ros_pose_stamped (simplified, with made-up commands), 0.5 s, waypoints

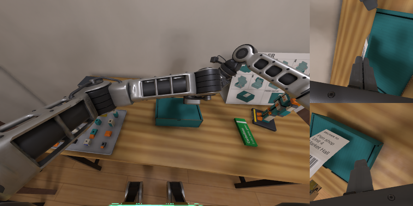R 507 -239 909, 2 42 -91, 53 -77 -34, 0. L 468 -134 947, 67 -3 -75, -74 4 -67, 0. Base. Head 0 48. Camera 119 0 1261, 67 0 -74, 0 -100 0
right_pose: {position: {x: 0.5070, y: -0.2393, z: 0.9093}, orientation: {x: -0.939, y: -0.269, z: -0.072, w: 0.204}}
right_gripper: {position: 0.0000}
left_pose: {position: {x: 0.4685, y: -0.1343, z: 0.9472}, orientation: {x: -0.645, y: 0.676, z: -0.256, w: 0.249}}
left_gripper: {position: 0.0002}
base: {forward: 0.0000, left: 0.0000, turn_left: 0.000}
head: {pan: 0.001, tilt: 0.838}

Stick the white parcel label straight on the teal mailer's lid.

right_pose: {position: {x: 0.5070, y: -0.2390, z: 0.9094}, orientation: {x: -0.939, y: -0.269, z: -0.072, w: 0.204}}
left_pose: {position: {x: 0.4664, y: -0.1416, z: 0.9461}, orientation: {x: -0.644, y: 0.676, z: -0.258, w: 0.248}}
left_gripper: {position: 0.0000}
